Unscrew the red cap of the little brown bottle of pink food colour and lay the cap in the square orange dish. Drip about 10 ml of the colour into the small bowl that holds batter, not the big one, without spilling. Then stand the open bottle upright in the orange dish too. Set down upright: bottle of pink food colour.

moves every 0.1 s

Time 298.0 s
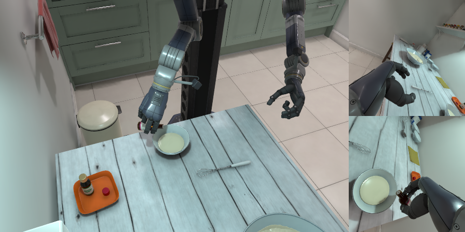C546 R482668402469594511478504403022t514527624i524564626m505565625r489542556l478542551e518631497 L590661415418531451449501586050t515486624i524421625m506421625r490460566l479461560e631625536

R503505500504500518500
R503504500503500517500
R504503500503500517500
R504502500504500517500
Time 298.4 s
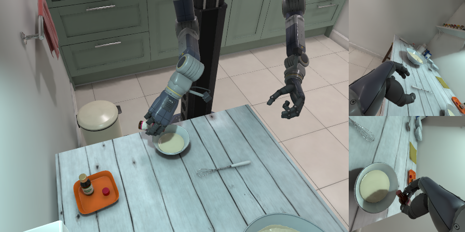C546 R483670402445582516477503403022t514527624i524564626m505565625r489542556l478542551e515631498 L590661415418531451449501586050t515486624i524421625m506421625r490460566l479461560e631625536

R504502499504500517500
R504502499504500517500
R505501500504500517500
R505501500503500516500
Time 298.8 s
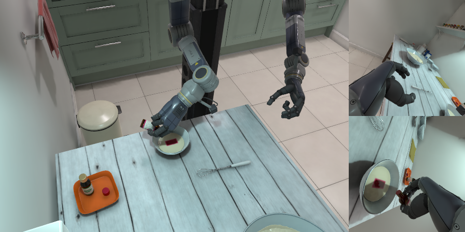C546 R484670402426564521476503403022t514527624i524564626m505565625r489542556l478542551e508633493 L590661415418531451449501586050t515486624i524421625m506421625r490460566l479461560e631625536

R504501500503500513500
R503500500502500510500
R501500500501500506500
hold
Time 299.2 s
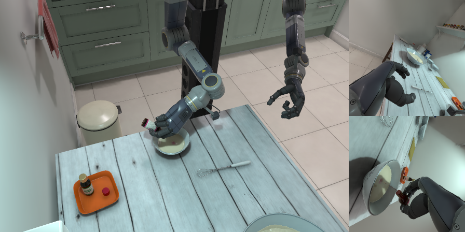C546 R485670401418553522476502403022t514527624i524564626m505565625r489542556l478542551e503634487 L590661415418531451449501586050t515486624i524421625m506421625r490460566l479461560e631625536

hold
hold
hold
hold
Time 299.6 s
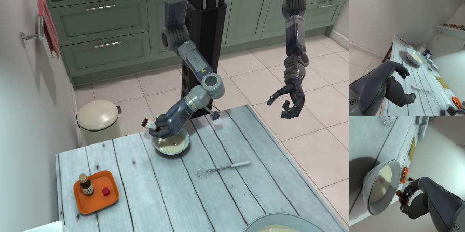C546 R485670401418553522476503403022t514527624i524564626m505565625r489542556l478542551e502634487 L590661415418531451449501586050t515486624i524421625m506421625r490460566l479461560e631625536

hold
hold
hold
hold
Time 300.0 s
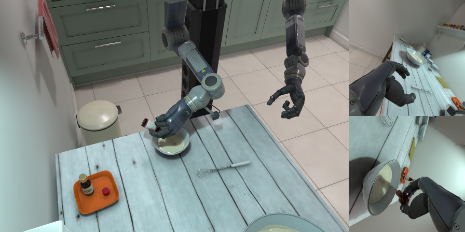C546 R485670401418553522476503403022t514527624i524564626m505565625r489542556l478542551e502634487 L590661415418531451449501586050t515486624i524421625m506421625r490460566l479461560e631625536

hold
hold
hold
hold
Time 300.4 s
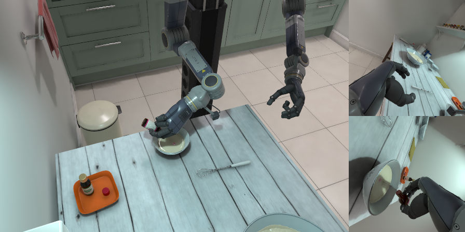C546 R485670401418553522476503403022t514527624i524564626m505565625r489542556l478542551e502634487 L590661415418531451449501586050t515486624i524421625m506421625r490460566l479461560e631625536

hold
hold
hold
hold
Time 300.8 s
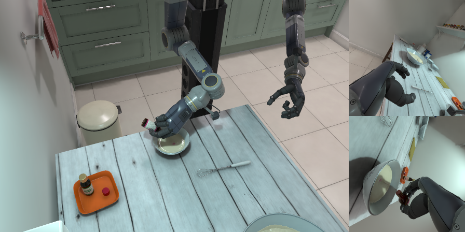C546 R485670401418553522476503403022t514527624i524564626m505565625r489542556l478542551e502634487 L590661415418531451449501586050t515486624i524421625m506421625r490460566l479461560e631625536

hold
hold
hold
hold
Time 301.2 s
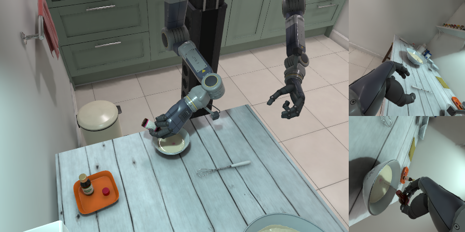C546 R485670401418553522476503403022t514527624i524564626m505565625r489542556l478542551e502634487 L590661415418531451449501586050t515486624i524421625m506421625r490460566l479461560e631625536

hold
hold
hold
hold
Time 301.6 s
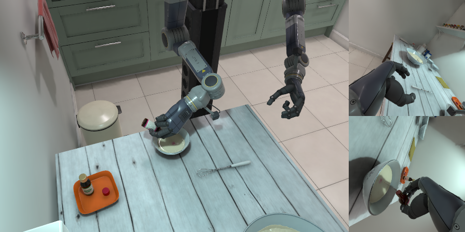C546 R485670401418553522476503403022t514527624i524564626m505565625r489542556l478542551e502634487 L590661415418531451449501586050t515486624i524421625m506421625r490460566l479461560e631625536

hold
hold
hold
hold
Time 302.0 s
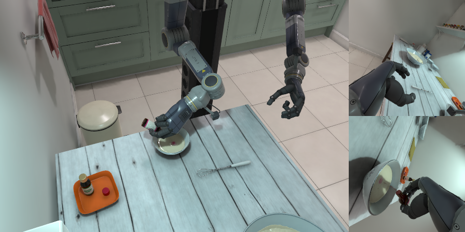C546 R485670401418553522476503403022t514527624i524564626m505565625r489542556l478542551e502634487 L590661415418531451449501586050t515486624i524421625m506421625r490460566l479461560e631625536

hold
hold
hold
hold
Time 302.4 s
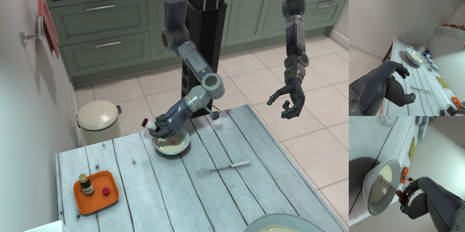C546 R485670401418553522476503403022t514527624i524564626m505565625r489542556l478542551e502634487 L590661415418531451449501586050t515486624i524421625m506421625r490460566l479461560e631625536

hold
hold
hold
hold
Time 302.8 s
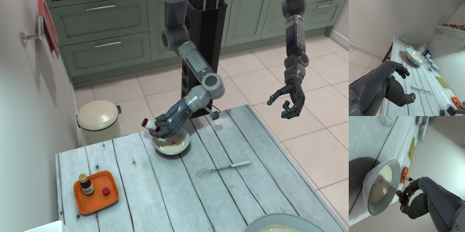C546 R485670401418553522476503403022t514527624i524564626m505565625r489542556l478542551e502634487 L590661415418531451449501586050t515486624i524421625m506421625r490460566l479461560e631625536

hold
hold
hold
hold
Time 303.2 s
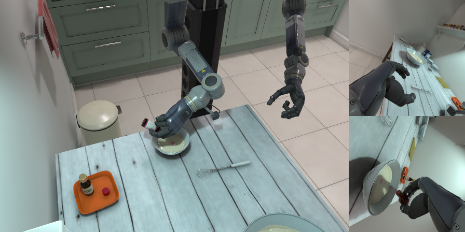C546 R485670401418553522476503403022t514527624i524564626m505565625r489542556l478542551e502634487 L590661415418531451449501586050t515486624i524421625m506421625r490460566l479461560e631625536

R499499501500500499500
R498499502499500495500
R496499502498500490500
R495498502497500486500
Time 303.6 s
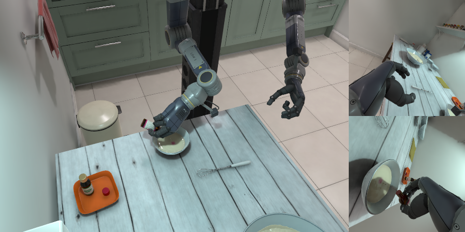C546 R485670402423560521476503403022t514527624i524564626m505565625r489542556l478542551e505634490 L590661415418531451449501586050t515486624i524421625m506421625r490460566l479461560e631625536

R494497502496500483500
R494497502496500482500e521495515
R494497502496500483500
R494497502496500483500
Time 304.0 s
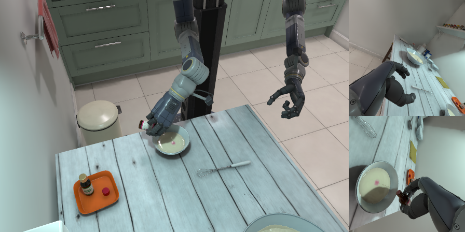C546 R483670402444581517477504403022t514527624i524564626m505565625r489542556l478542551e514632496 L590661415418531451449501586050t515486624i524421625m506421625r490460566l479461560e631625536

R494496502496500483500
R495495502496500483500
R496495502496500483500
R495494502496500483500
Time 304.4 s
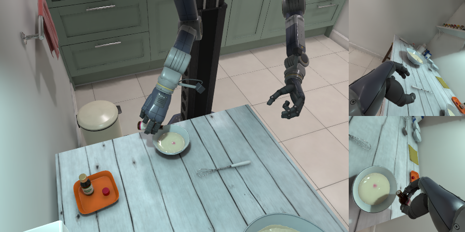C546 R482668403467594511478504403022t514527624i524564626m505565625r489542556l478542551e518631498 L590661415418531451449501586050t515486624i524421625m506421625r490460566l479461560e631625536

R495494501496500482500
R494494501496500482500
R494493502496500483500
R494493502496500483500
